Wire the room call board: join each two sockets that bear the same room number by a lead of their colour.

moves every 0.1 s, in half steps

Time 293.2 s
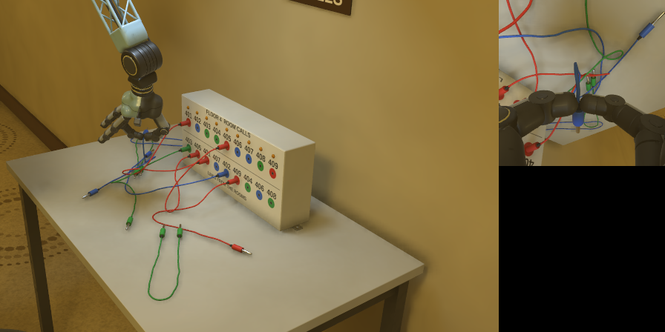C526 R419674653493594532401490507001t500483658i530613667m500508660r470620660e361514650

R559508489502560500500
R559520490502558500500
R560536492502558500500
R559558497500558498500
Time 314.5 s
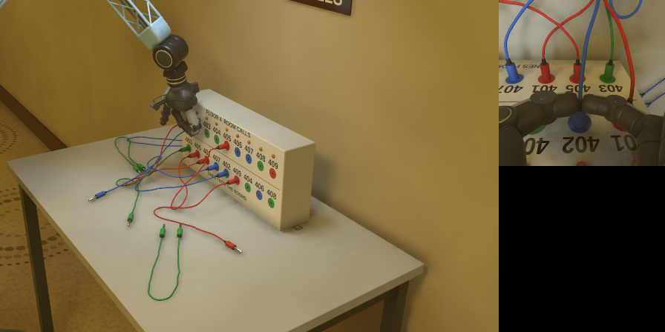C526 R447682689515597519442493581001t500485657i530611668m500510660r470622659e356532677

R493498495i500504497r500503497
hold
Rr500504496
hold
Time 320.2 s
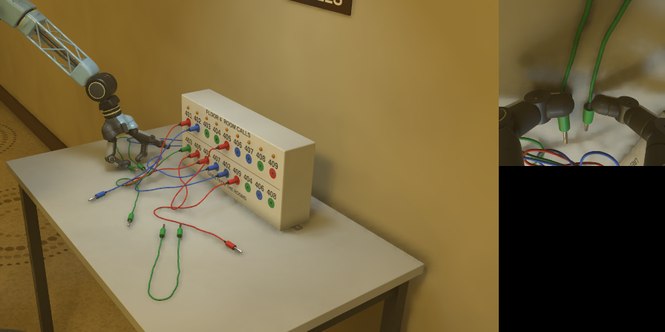C526 R398719704534594491577478560018t500479656i530624657m500521660r470625657e287579715

R460500478t500496503
R465498481
R474492485
R492482494498500502500t500496502
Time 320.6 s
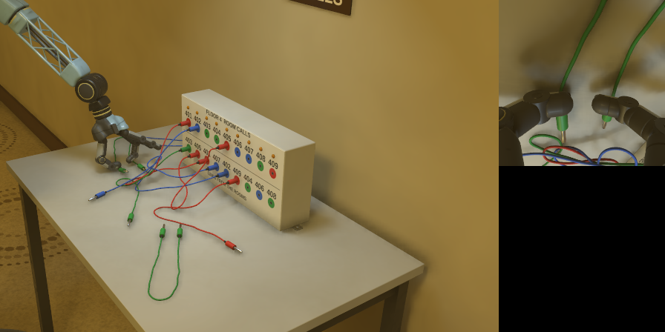C526 R391718700534594491577478560020t500478658i530624657m500521660r470625657e283576714

R509476502497500505500t500497502
R529484510494500510500t500499500
R542498515491500512500t500501499
R553508517489500515500
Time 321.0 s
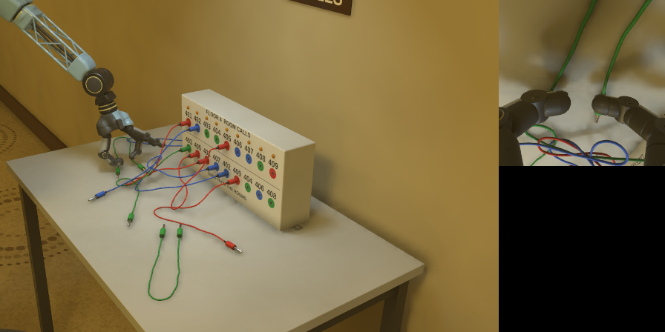C526 R394715701530595489578483561022t500475659i530624657m500521660r470625657e287576715

R551510517489500515500
R538516512492500510500
R520522506495500505500
R504524501t500501500
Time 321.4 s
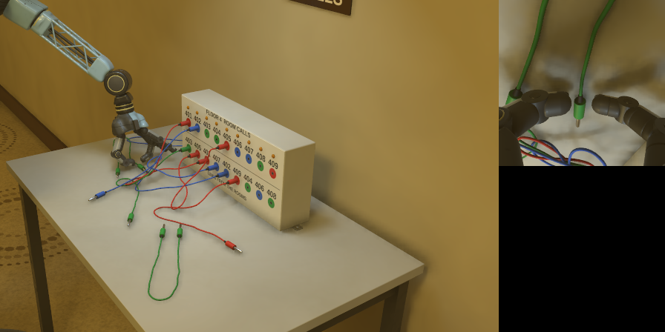C526 R403719704522596482579494562021t500476658i530624657m500521660r470625657e295584717

R502516500
R500508500
hold
R500506502
hold
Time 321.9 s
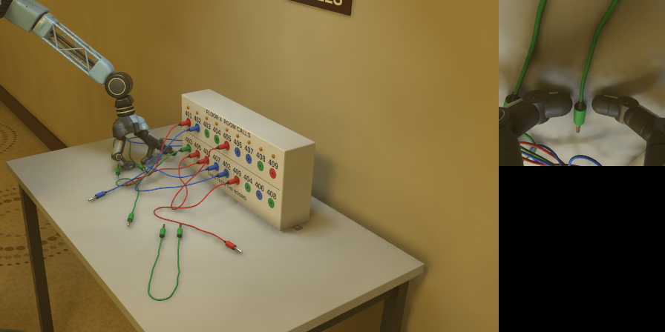C526 R403720704521596482579494562020t500478657i530624657m500521660r470625657e296585717

hold
R502506500t500502501m500497500
R504506499t500504501m500495500
hold
Rm500495500
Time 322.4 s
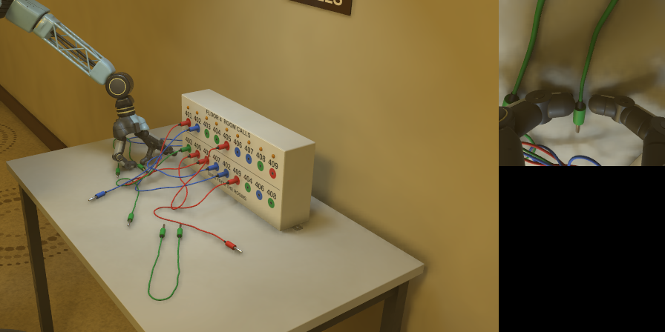C526 R403721704521596482579495562012t500481657i530624657m500517660r470625657e297585718

Rt500502501m500495500
R500504500t500502501
Rt500502501m500495500
Rt500503501m500495500
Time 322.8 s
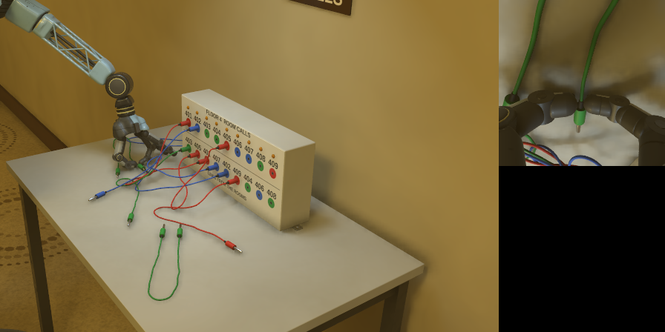C526 R403721704521596482579494562006t500483657i530624657m500512660r470625657e297585717

Rt500503501m500495500
Rt500503501m500496500
R502498502t500499501m500499500
R502490500t500502499i500497503m500494497r500497503
